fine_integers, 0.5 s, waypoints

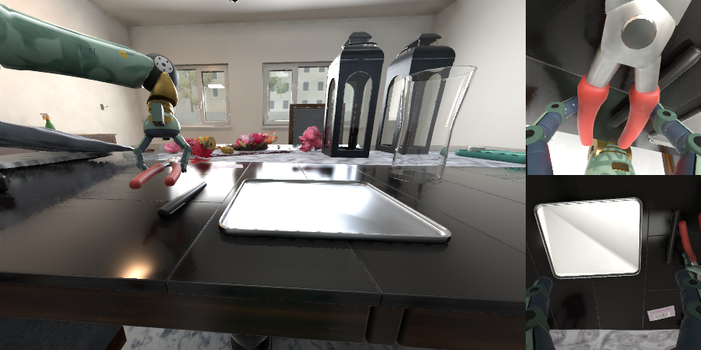R 358 3 252, 0 0 -100, 0 100 0, 83, tips 0 -50 96, 0 49 97. L 418 193 47, -34 -15 -93, 40 -92 0, 44, tips 0 28 96, 0 -26 96. Camera 135 7 113, 97 6 -25, 7 -100 0
35793,285,25181,22,-31396,34,8320,0,-4950,9645,0,4898,9687,41823,19294,4725,29429,6189,-5715,4355,0,2813,9616,0,-2633,9644

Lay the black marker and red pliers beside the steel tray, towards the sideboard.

35787,312,25179,21,-31408,22,8320,0,-4950,9645,0,4898,9687,39247,22353,1643,30616,1653,-5970,2889,0,474,9013,0,686,8414
